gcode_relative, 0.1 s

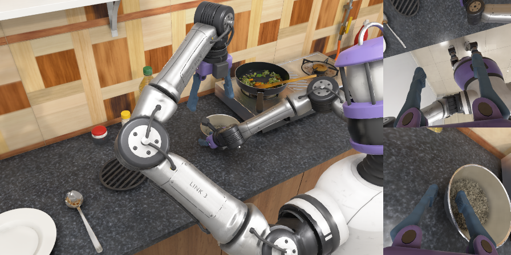R 654 27 905, 77 -2 -64, 11 -98 16, 40. L 407 181 1291, 0 0 -100, 0 -100 0, 100. Camera -189 572 1770, 68 -38 -63, -49 -87 0

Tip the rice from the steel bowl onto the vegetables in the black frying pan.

T1 G91 G1 X0.0 Y0.0 Z0.0 A0.0 B0.0 C0.0 S0.0
